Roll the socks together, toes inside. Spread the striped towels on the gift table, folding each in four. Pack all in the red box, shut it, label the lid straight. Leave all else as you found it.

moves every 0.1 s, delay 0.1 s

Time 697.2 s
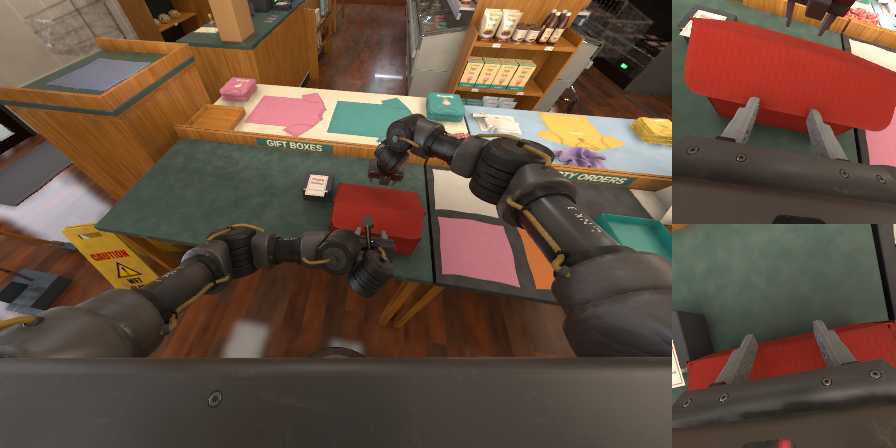C555 R542649400508589546598500482070e577571324 L524639337514554583599500483060e443611305 E500554

R495516507505500499500
R495518502505500499500
R495514497504500499500
R497508494503500500500
hold
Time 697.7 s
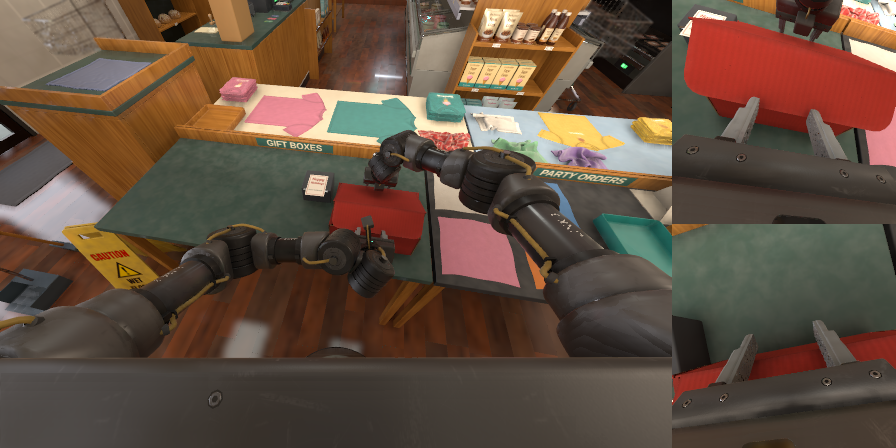C555 R539656402510585552598500482070e573576323 L524639337514554583599500483060e443611305 E500554

hold
hold
hold
L500497501
L501495502
L502493504
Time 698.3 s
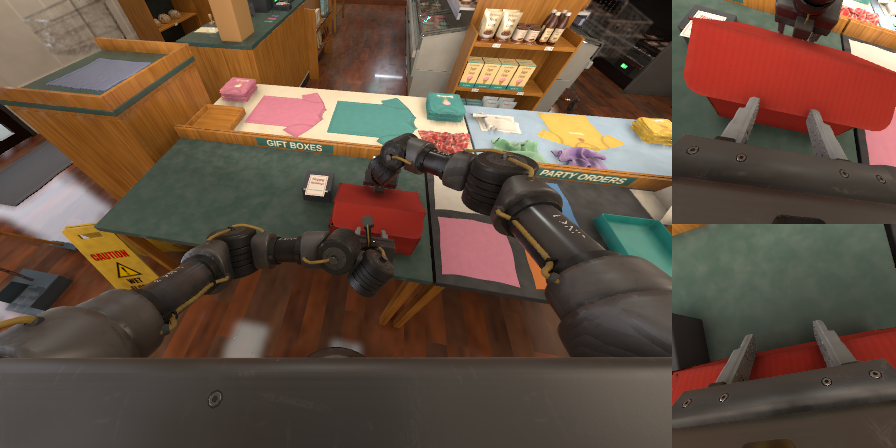C555 R539656401510584553598500482070e575577323 L524638337514554583599500483060e443611305 E500554

L503492505500501500500
L504494507
L505496508
L505498510
L505500509
